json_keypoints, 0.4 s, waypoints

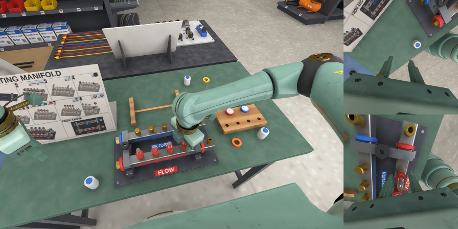R 351 -123 109, 0 0 -100, -92 -39 0, 38. L 372 304 221, 0 0 -100, -82 -58 0, 41. Base. Camera 106 -17 631, 59 -14 -79, -23 -97 0
{"right": {"points": [350.9, -122.7, 229.0, 377.2, -111.4, 108.9, 324.3, -134.1, 109.0]}, "left": {"points": [371.9, 304.2, 341.3, 346.7, 286.6, 221.3, 396.8, 322.1, 221.3]}, "base": [0.0, 0.0, 0.000]}

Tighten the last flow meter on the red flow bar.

{"right": {"points": [350.7, -122.1, 229.0, 358.2, -94.7, 108.9, 342.7, -150.1, 109.1]}, "base": [0.0, -0.1, 0.000]}
